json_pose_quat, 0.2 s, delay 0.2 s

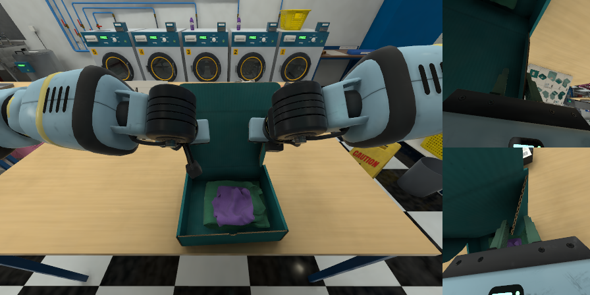R 524 -124 245, 64 -4 -77, -6 -100 0, 32. L 518 92 243, 64 10 -76, -14 99 1, 32. Base. Head 0 42. Camera 190 0 516, 74 0 -67, 0 -100 0
{"right": {"position": [0.524, -0.124, 0.245], "rotation": [0.011, 0.939, -0.030, 0.342], "gripper": 0.032}, "left": {"position": [0.518, 0.092, 0.243], "rotation": [0.342, -0.065, 0.937, 0.028], "gripper": 0.032}, "base": [0.000, 0.000, 0.000], "head": [-0.001, 0.734]}

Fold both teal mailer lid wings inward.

{"right": {"position": [0.526, -0.115, 0.245], "rotation": [-0.002, 0.940, -0.002, 0.342], "gripper": 0.031}, "left": {"position": [0.520, 0.083, 0.242], "rotation": [0.343, -0.034, 0.939, 0.013], "gripper": 0.031}}
